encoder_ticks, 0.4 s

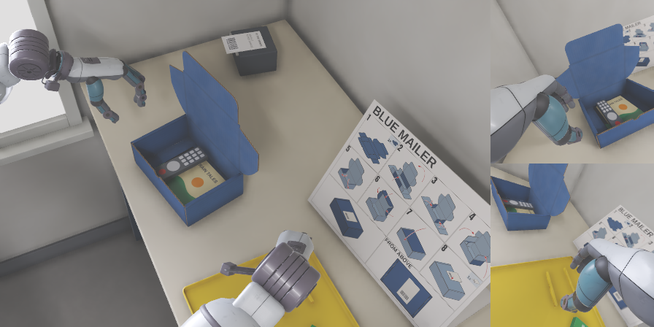R joints 30 33 -3 97 51 -80 -24, 687 -359 104, 0 1 -100, 84 55 0, 69, tips 21 13 153, 30 103 155, 6 103 155. L joints 24 37 -17 119 30 -66 35, 650 201 156, 19 -27 -95, -98 3 -20, 51, tips 22 -22 154, 30 -93 155, 6 -93 155. Torso joints 554. Base. Camera 290 -752 1141, 38 51 -77, 80 -60 0
2387,2419,2016,3147,2630,1140,1770,69,21,13,153,30,103,155,6,103,155,2318,2468,1851,3403,2391,1299,2446,51,22,-22,154,30,-93,155,6,-93,155,554,0,0,2048

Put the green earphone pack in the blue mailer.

2357,2385,2044,3196,2469,1150,1966,69,21,13,153,30,103,155,6,103,155,2318,2467,1851,3403,2390,1298,2447,51,22,-22,154,30,-94,154,6,-94,155,554,0,0,2048
